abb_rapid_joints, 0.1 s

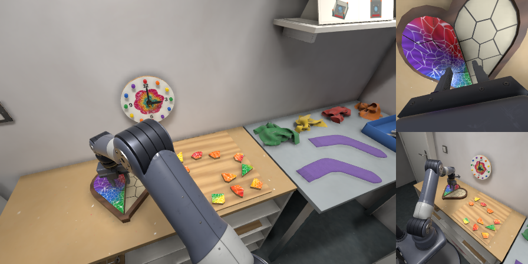R joints -29 56 58 0 66 35, 566 282 63, 0 -1 -100, -10 -99 1, 50. Torso joints 472. Base. Camera 22 126 709, 73 -26 -63, -34 -94 0
MoveAbsJ [-29.1,56.2,58.4,-0.2,65.6,35.2], vmax, fine, tool0;
g_MoveTo 49.5;
Set_torso [472.3];
Set_base [0.0,0.0,0.0];

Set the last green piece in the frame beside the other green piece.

MoveAbsJ [-25.7,52.5,64.7,-0.2,63.1,36.3], vmax, fine, tool0;
g_MoveTo 65.1;
Set_base [0.0,-0.1,0.0];
